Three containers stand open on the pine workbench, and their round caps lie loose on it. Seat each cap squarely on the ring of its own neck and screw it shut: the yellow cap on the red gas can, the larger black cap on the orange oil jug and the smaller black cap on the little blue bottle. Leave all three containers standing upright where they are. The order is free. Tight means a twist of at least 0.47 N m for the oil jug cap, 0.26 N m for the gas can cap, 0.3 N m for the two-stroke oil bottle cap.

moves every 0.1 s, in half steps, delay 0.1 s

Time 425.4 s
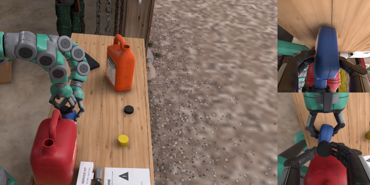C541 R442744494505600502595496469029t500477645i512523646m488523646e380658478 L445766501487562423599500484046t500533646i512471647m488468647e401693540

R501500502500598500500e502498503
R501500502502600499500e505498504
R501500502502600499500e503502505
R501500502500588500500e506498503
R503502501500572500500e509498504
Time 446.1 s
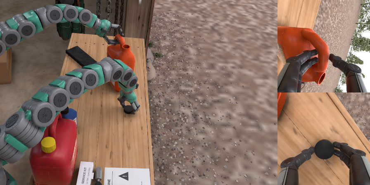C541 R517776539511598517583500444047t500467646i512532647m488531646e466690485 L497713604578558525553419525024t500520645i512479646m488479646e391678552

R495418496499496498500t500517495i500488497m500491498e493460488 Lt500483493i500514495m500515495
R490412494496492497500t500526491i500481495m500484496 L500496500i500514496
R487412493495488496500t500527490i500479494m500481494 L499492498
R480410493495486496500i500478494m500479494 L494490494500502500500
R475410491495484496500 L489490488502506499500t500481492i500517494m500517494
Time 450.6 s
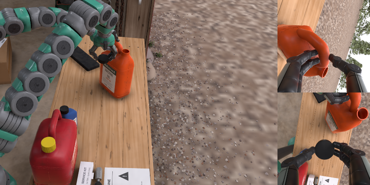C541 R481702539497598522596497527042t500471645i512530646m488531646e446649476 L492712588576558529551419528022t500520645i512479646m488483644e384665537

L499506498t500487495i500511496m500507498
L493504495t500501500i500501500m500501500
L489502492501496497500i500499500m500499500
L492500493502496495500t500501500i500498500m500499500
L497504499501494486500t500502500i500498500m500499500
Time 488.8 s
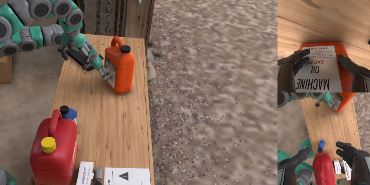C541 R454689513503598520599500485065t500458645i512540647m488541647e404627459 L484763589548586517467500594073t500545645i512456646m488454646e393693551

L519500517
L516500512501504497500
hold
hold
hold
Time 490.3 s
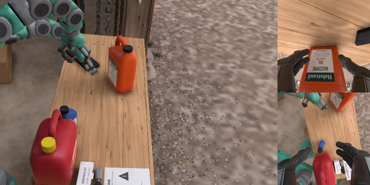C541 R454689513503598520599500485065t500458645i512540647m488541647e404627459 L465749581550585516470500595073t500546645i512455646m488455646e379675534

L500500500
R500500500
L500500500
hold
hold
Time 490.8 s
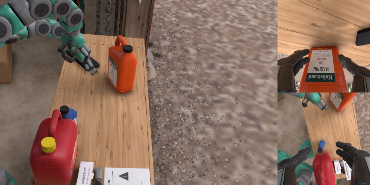C541 R454688513503598520599500485065t500458645i512540647m488541647e404627459 L465749581550585516470500595073t500546645i512455646m488455646e380675534

hold
hold
hold
hold
hold
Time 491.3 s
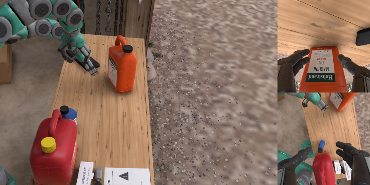C541 R454688513503598520599500485065t500458645i512540647m488541647e404627459 L465749581550585516470500595073t500546645i512455646m488455646e380675534

hold
hold
hold
hold
hold
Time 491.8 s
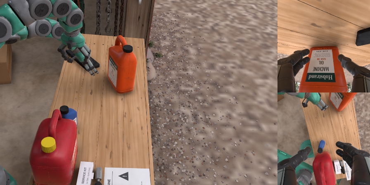C541 R454688513503598520599500485065t500458645i512540647m488541647e404627459 L465749581550585516470500595073t500546645i512455646m488455646e380675534

done
